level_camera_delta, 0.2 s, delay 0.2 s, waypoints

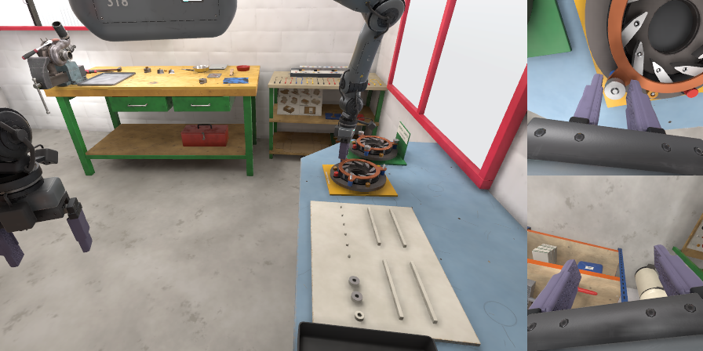R -362 354 352, 0 100 0, 95 0 30, 94. L 321 537 1053, 0 100 0, -43 0 -90, 32. Base. Camera 613, -1 52 86, 100 1 0

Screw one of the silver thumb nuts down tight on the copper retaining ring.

R500500500 L499500500500445500500 B500500500
